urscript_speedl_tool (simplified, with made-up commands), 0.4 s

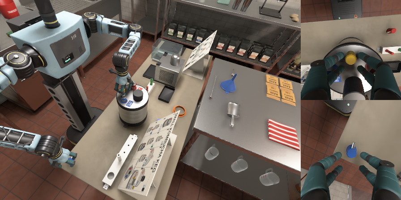R -379 843 242, 0 100 0, 100 0 6, 42, tips 19 -29 131, 19 29 131, -19 29 131, -19 -29 131. L -110 676 614, 0 100 1, 50 -1 87, 31, tips 19 24 131, 19 -23 131, -19 -24 131, -19 24 131. Base. Camera 1682, 5 78 63, 100 -7 0

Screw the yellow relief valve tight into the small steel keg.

right: speedl(in_tool([0.000, 0.000, 0.000, 0.00, 0.00, 0.00]), a=5)
right: rq_move(159)
right: set_thumb([0.000, 0.000, 0.000])
right: set_index([0.000, 0.000, 0.000])
right: set_middle([0.000, 0.000, 0.000])
right: set_ring([0.000, 0.000, 0.000])
left: speedl(in_tool([-0.017, -0.002, -0.001, 0.00, 0.00, 0.09]), a=5)
left: rq_move(205)
left: set_thumb([0.001, -0.012, 0.000])
left: set_index([0.000, 0.013, 0.000])
left: set_middle([0.000, 0.017, 0.000])
left: set_ring([0.000, -0.014, 0.000])
set_base([0.000, 0.000, 0.000])
